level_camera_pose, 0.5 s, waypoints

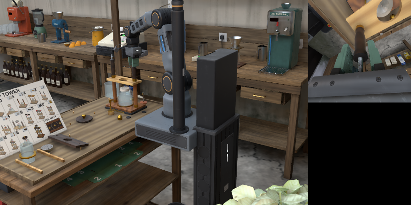R -137 526 2101, -1 100 0, -51 0 86, 33. Base. Camera 833, -1 34 94, 100 4 0
R466632775499600500449500586033 B500500500

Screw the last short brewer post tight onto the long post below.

R466632775499600500400499492033
